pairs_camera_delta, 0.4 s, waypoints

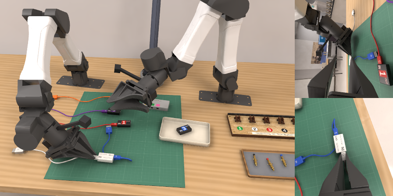R -160 166 755, 56 72 40, -15 57 -81, 10. L -112 18 819, -66 64 -40, 18 64 74, 35. Camera 610, 0 -80 -60

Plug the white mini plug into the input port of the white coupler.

R: position x=+13 y=+17 z=-26 rotation rx=-1.3 ry=-0.4 rz=-0.2 grip=-10 | L: position x=+0 y=+0 z=+0 rotation rx=+0.0 ry=+0.0 rz=-0.1
